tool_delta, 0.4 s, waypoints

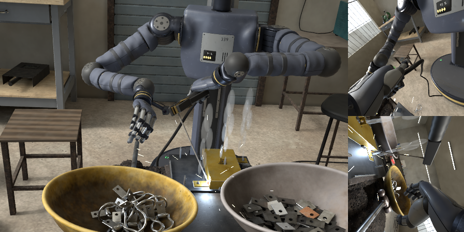R -79 572 1072, -37 64 -67, 50 -48 -73, 55, tips 15 12 124, 21 82 125, 4 82 125, -12 82 121, -28 85 109. L 132 521 1235, 1 99 15, 81 8 -58, 0, tips 62 -97 79, 22 -42 61, 5 -44 80, -11 -34 70, -29 -46 76. Base. Camera 1296, 3 42 91, 100 -6 0

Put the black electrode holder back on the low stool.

R500500500t500500500i500500500m500500500r500500500l500500500 L501501500500499500500t502502501i500499499m500500495r500500497l500500499 B500500500
